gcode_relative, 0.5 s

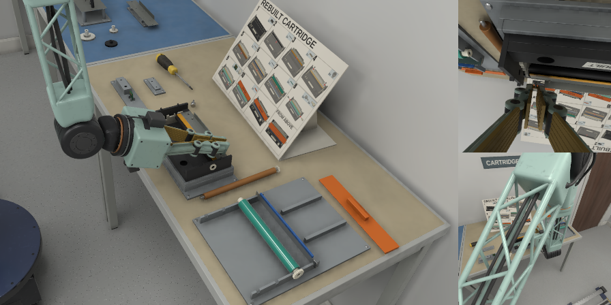R 660 -498 82, 92 -9 -37, 10 100 0, 8. Base. Camera 197 -1220 818, 43 62 -66, 86 -50 8

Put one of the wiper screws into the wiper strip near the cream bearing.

G91 G1 X0.0 Y-0.2 Z-5.2 A0.2 B0.4 C0.0 S6.9
